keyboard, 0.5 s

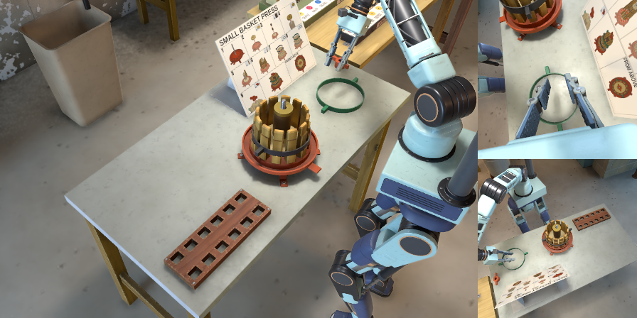R 336 1026 1336, -37 83 -42, -75 0 66, 36. Base. Camera 1176, 0 76 65, 100 1 0

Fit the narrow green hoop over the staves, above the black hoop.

> d91 f78 w58 i14 q1 l12
